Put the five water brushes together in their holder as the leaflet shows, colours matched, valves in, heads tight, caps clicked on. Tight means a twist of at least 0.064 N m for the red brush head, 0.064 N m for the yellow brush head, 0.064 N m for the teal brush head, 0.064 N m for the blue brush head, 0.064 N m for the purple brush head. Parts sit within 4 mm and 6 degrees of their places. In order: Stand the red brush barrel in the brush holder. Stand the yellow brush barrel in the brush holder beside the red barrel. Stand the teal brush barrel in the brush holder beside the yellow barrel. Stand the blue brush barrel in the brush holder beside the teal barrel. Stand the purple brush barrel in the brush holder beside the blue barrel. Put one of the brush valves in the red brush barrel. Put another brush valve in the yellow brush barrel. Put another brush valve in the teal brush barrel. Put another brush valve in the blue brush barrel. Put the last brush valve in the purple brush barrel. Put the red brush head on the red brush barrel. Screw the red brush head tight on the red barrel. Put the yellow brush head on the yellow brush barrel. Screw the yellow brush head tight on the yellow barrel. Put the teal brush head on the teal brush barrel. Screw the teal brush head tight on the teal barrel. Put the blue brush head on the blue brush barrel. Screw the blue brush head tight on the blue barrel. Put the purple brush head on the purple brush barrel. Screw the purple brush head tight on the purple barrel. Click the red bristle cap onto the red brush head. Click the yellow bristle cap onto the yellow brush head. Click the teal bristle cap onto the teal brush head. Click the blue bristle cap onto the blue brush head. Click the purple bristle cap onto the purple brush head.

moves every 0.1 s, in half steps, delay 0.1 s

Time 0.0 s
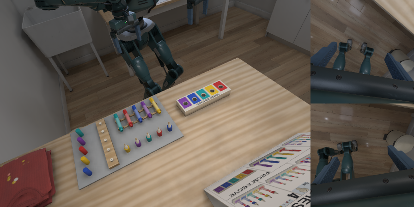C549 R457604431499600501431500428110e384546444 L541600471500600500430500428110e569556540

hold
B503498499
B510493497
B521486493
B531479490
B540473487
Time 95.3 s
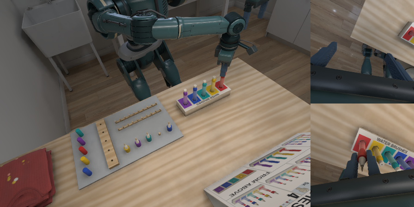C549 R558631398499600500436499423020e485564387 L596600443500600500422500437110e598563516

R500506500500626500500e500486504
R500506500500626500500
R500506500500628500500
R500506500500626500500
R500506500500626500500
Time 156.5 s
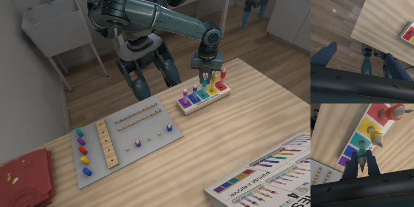C549 R536632387499600499586500449019e469543383 L596600443500600500422500437110e598563516

R498508500500618500500
R498508500498576500500
R498508500500530500500
R500508498500508500500
hold
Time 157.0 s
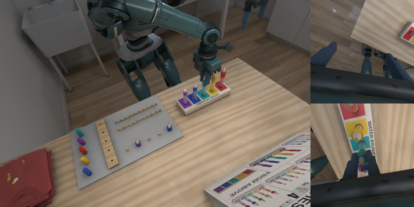C549 R536632387500600499546499411019e470541384 L595600443500600500422500437110e598563516

hold
R498504498500502500510
R498500498500492500500
R500498500500452500500
R500496500500406500500
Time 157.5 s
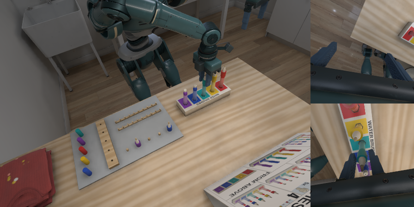C549 R536632387499600499558500419029e469542384 L596600443500600500422500437110e598563516

R500500500500382500500
R502500498500378500500
R500500500498378500500
R500500500498376500500
R500500500500376502500
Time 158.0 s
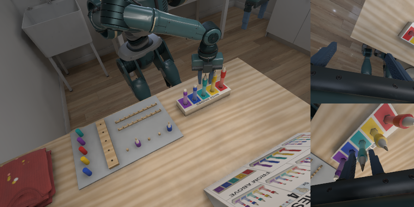C549 R536631387499600499599501514029e467548379 L596600443500600500422500437110e598563516

R500500500500378502500
R500500500500376500500e496516492
R500500500500376500500
R500500500500376500500
R500500500500378500500
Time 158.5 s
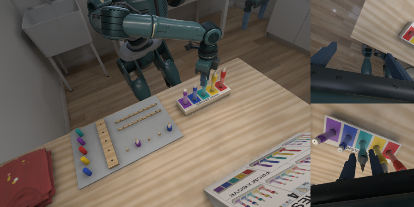C549 R536631387499600499531501595029e465554376 L596600443500600500422500437110e598563516

R500502500500376500500
R500500500500376500500e500512496
R500500498500378502500
R500500500500378502500
R500502500500376500500
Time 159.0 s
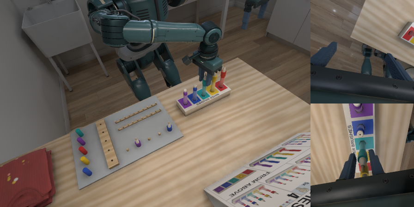C549 R536632387499600499428500569029e465558375 L596600443500600500422500437110e598563516

R500500500500376500500
R500500500500376500500e496508496
R500500500500378500500
R500500500500378500500
R500500500500384502486
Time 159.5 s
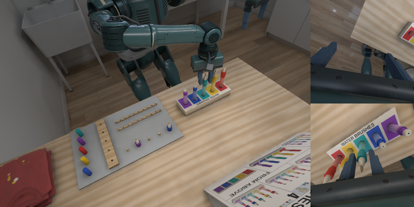C549 R536631387499600499406499466029e464561374 L596600443500600500422500437110e598563516

R500500500500426502500
R500500500500472500500
hold
R500500500500508500500
R500500500500550500493
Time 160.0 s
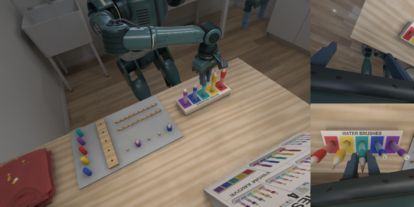C549 R536632387499600499421499438020e464563373 L596600443500600500422500437110e598563516

R500500500500594500504e502486504
R500500500500618500500
R500500500500624500500
R500500500500624500500
R500500500498624500500
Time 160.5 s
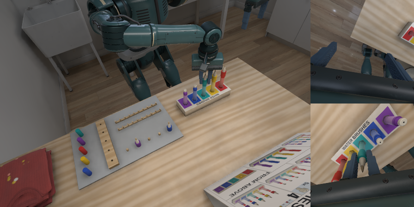C549 R536632387499600500405499532020e464560374 L596600443500600500422500437110e598563516

R500500500498624500500e502480506
R500500500500622498500
R500500500500622498500
R502500500500624498500
R502500500498624500500e502480508
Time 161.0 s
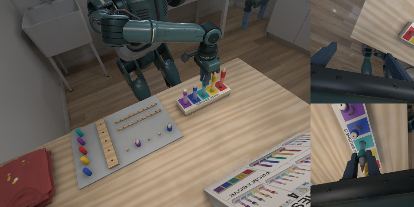C549 R536632387499600500488500599020e465556375 L596600443500600500422500437110e598563516

R500500498498622500500
R500500498500624500500
R500500498500624498500
R500500498498622500500e507476512
R500502500498624500500
